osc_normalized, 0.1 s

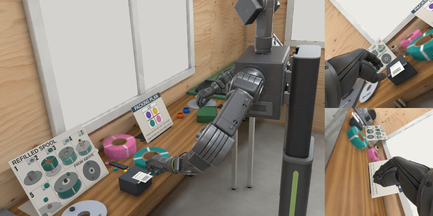R 410 -296 179, 42 1 -91, 60 75 28, 0, tips 13 35 104, 20 42 105, 5 41 105, -8 35 51, -18 34 46. L 414 302 134, 57 -8 -82, -81 12 -57, 18, tips 13 -24 105, 20 -54 105, 5 -54 105, -8 -34 55, -18 -32 50. Base. Camera -133 1279 871, 41 -83 -38, -91 -42 -7

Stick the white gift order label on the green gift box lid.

[0.000, 0.000, 0.000, 0.000, 0.000, 0.000, 1.00, 0.000, 0.000, 0.000, 0.000, 0.000, 0.000, 0.000, 0.000, 0.000, 0.000, 0.000, 0.000, 0.000, 0.000, 0.000, 0.005, -0.005, -0.017, 0.000, -0.024, 0.000, 0.57, 0.000, 0.000, 0.000, 0.000, 0.000, 0.000, 0.000, 0.000, 0.000, 0.000, 0.000, 0.000, 0.000, 0.000, 0.000, 0.000, 0.000, 0.000]
